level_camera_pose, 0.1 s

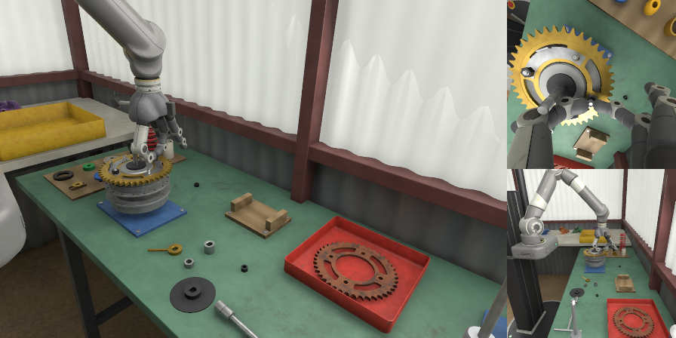R -242 363 798, 0 100 0, 26 0 96, 6, tips 0 -17 158, 30 99 174, 0 13 160, -30 105 172. Base. Camera 1243, 2 44 90, 100 -5 0
R439591450500600500526500596006t500500500i500500500m500500500r500500500 B500500500

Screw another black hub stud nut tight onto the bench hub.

R439591450500600500526500597000t500500501i500504499m500499500r500504497
